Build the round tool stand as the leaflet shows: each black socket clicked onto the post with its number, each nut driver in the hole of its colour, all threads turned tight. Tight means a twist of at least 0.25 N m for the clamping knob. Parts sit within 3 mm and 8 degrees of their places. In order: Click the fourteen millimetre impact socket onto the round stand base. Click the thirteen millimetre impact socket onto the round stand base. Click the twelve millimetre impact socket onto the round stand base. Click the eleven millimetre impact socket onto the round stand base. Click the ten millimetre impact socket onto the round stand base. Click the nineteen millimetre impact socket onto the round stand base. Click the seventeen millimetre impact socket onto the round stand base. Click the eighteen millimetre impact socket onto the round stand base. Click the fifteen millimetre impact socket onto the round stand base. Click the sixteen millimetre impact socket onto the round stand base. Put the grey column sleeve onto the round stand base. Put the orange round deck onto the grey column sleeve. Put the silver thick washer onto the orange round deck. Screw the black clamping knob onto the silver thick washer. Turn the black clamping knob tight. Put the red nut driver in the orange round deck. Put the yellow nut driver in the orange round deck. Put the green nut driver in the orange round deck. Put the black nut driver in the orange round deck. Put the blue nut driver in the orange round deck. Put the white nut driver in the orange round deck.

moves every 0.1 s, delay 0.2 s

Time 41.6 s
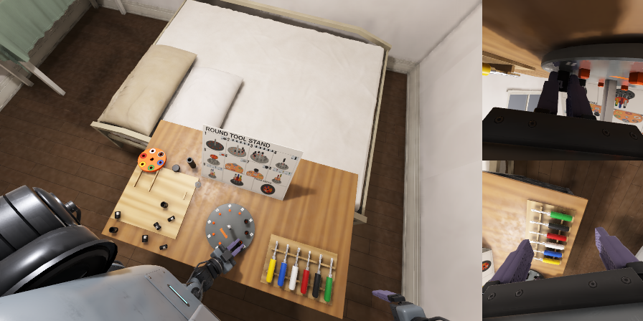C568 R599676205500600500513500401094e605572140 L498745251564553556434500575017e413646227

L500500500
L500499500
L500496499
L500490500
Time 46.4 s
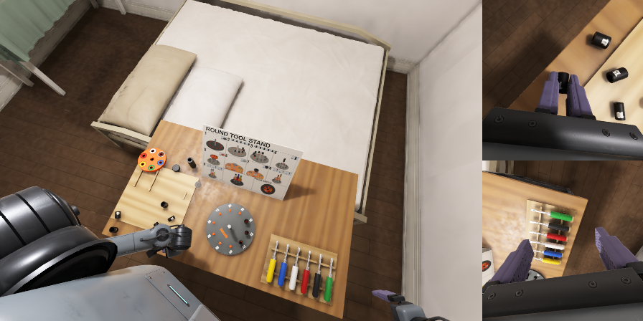C569 R599676205500600500513500401094e605572140 L422739246456589486469500595017e378631240

L549496500510492473500e488492529
L545497500510493474500e494496520
L545498499512493474500e501501508
L546498501514493474500
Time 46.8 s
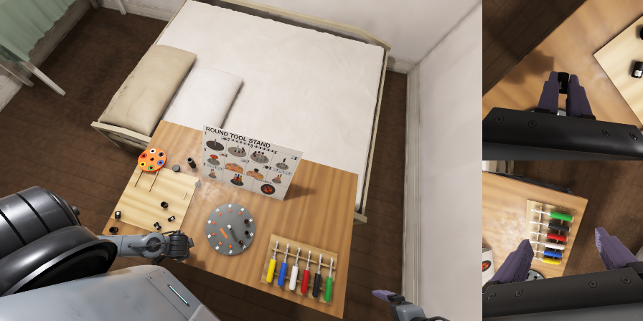C568 R599676205500600500513500401094e605573140 L444736246496600498458501591017e372628250

L547499502514493475500
L547500502515492475500
L547501502516492475500
L545503501517493476500
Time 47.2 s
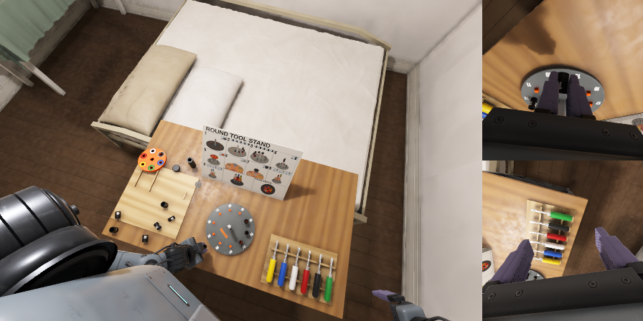C568 R599676205500600500513500401094e605573140 L464735247533593518449501586017e377632246

L540505501515494480500
L534507500513495483500
L521510500508497490500
L509513499503499496500
